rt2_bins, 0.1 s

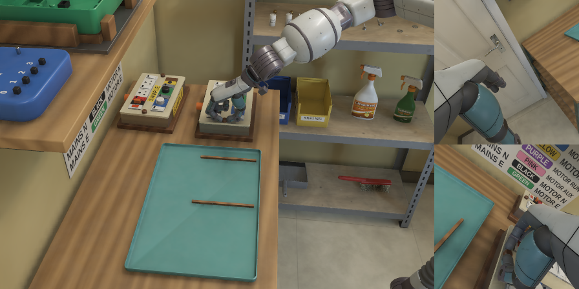R 703 -413 68, 5 -1 -100, 100 1 5, 4, tips 24 40 133, 27 72 136, 8 56 79. L 459 576 292, 0 0 -100, -100 0 0, 119, tips 21 14 152, 30 -130 154, 6 -130 154. Base. Camera 580 802 953, 9 -77 -63, -99 -12 1

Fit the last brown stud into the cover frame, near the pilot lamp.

0 128 128 129 128 128 128 255 128 126 129 127 130 130 128 128 128 128 128 128 128 128 128 0 128 128 128 128 128 128 128 128 128 128 128 128
